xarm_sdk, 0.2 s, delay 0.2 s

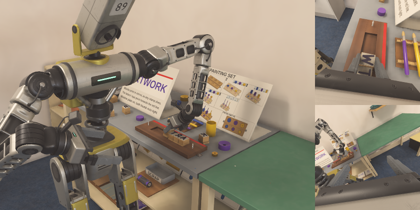R 388 -172 1141, 10 92 -38, 97 -18 -18, 110. L -24 418 853, -69 -7 -72, -1 100 -10, 39. Base. Camera 1087 -576 1579, -72 59 -37, 64 77 0
right.set_servo_cartesian([387.8, -171.7, 1141.0, -154.6, -64.9, 56.4])
right.set_gripper_position(850)
left.set_servo_cartesian([-24.2, 418.0, 853.4, -172.3, -43.4, 175.1])
left.set_gripper_position(300)
base.move(0.0, 0.0, 0.0)

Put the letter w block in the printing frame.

right.set_servo_cartesian([388.0, -172.0, 1141.0, -154.6, -64.9, 56.4])
left.set_servo_cartesian([-25.0, 419.0, 849.3, -176.2, -43.9, 177.8])
left.set_gripper_position(225)
base.move(0.1, 0.0, 0.0)
